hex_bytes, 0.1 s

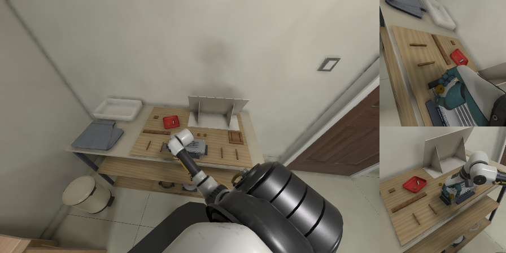R -88 679 483, 1 100 0, -50 0 87, 31, tips 15 24 125, 24 70 125, 6 70 126, -10 40 66, -21 39 59. Base. Head -39 45. Camera 760, 0 71 70, 100 0 0

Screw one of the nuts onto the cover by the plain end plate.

7FE8008047FD7FF582ABB800800800800800800800800800800800800800800800800800800800800
